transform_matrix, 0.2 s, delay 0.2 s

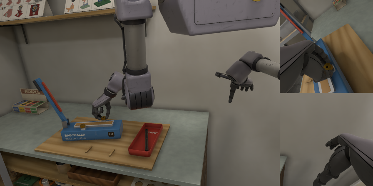R 304 -285 172, 33 -8 -94, 55 -79 26, 96, tips 15 -12 123, 26 105 124, 5 106 125, -16 106 122, -40 102 103. L 442 371 101, -1 0 -100, -26 -96 0, 20, tips 15 -29 124, 22 -64 125, 5 -64 125, -11 -40 59, -27 -38 54. Base. Camera -562 318 570, 93 -14 -34, -18 -98 -9
right matrix: 0.767 0.551 0.329 0.304 0.603 -0.794 -0.077 -0.285 0.219 0.258 -0.941 0.172; gripper: 0.096; thumb: 0.015 -0.012 0.123; index: 0.026 0.105 0.124; middle: 0.005 0.106 0.125; ring: -0.016 0.106 0.122; little: -0.040 0.102 0.103
left matrix: 0.965 -0.263 -0.006 0.442 -0.263 -0.965 -0.001 0.371 -0.005 0.003 -1.000 0.101; gripper: 0.020; thumb: 0.015 -0.029 0.124; index: 0.022 -0.064 0.125; middle: 0.005 -0.064 0.125; ring: -0.011 -0.040 0.059; little: -0.027 -0.038 0.054
base: 0.000 0.000 0.000

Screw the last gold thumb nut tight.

right matrix: 0.767 0.550 0.330 0.304 0.603 -0.794 -0.078 -0.285 0.219 0.259 -0.941 0.172
left matrix: 0.379 -0.925 -0.004 0.441 -0.925 -0.379 -0.003 0.371 0.001 0.005 -1.000 0.101; gripper: 0.004; thumb: 0.016 -0.046 0.119; index: 0.021 -0.056 0.123; middle: 0.005 -0.055 0.122; ring: -0.011 -0.041 0.056; little: -0.027 -0.039 0.052
